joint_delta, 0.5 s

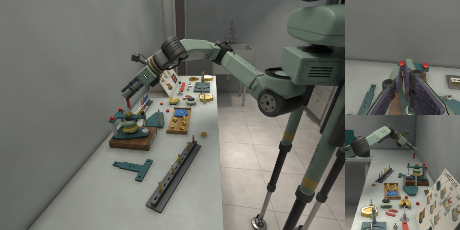R joints 52 109 -69 118 -110 73 65, 791 111 252, 77 14 -62, 17 -99 0, 6. Torso joints 592. Base. Camera 427 691 503, 26 -84 -48, -96 -27 -5

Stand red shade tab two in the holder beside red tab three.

R426568376326441664712495 B500500500
